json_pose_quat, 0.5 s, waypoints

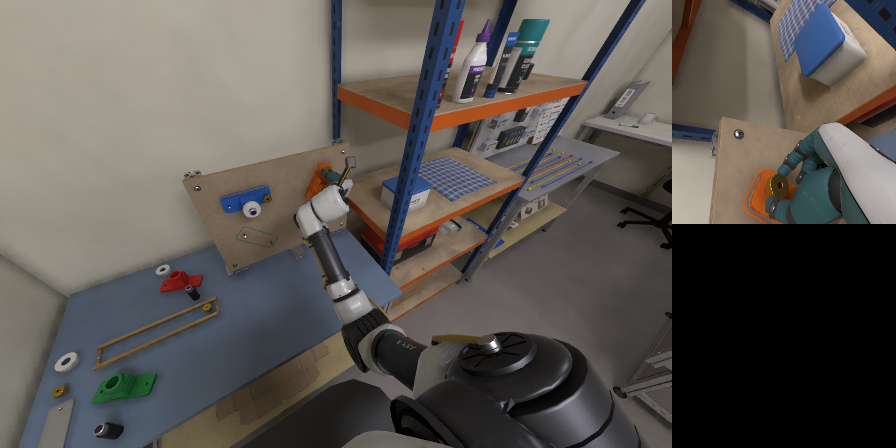R 636 -349 1181, 100 -1 0, -1 -87 -50, 13, tips 15 27 125, 15 66 126, 7 44 73, -9 40 66, -21 40 60. Base. Head -30 42. Camera 66 -45 1544, 64 -37 -67, -50 -87 0
{"arm": {"position": [0.636, -0.349, 1.181], "rotation": [0.179, -0.684, 0.185, -0.683], "gripper": 0.013, "thumb": [0.015, 0.027, 0.125], "index": [0.015, 0.066, 0.126], "middle": [0.007, 0.044, 0.073], "ring": [-0.009, 0.040, 0.066], "little": [-0.021, 0.040, 0.060]}, "base": [0.000, 0.000, 0.000], "head": [-0.521, 0.732]}

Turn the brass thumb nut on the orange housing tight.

{"arm": {"gripper": 0.005, "thumb": [-0.002, 0.033, 0.125], "index": [0.031, 0.061, 0.126]}}
